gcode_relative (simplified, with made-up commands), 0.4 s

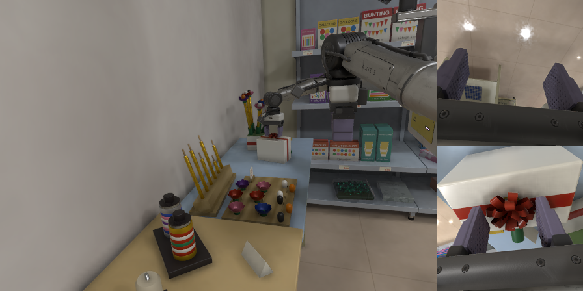R 608 -339 138, 0 0 -100, 97 -26 0, 59. L 342 327 341, 0 0 -100, 0 -100 0, 94. Base. Camera 386 1003 525, 35 -89 -30, -94 -33 -9

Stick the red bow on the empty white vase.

T1 G91 G1 X-0.2 Y0.7 Z17.0 A-0.4 B-0.1 C0.0 S59.0
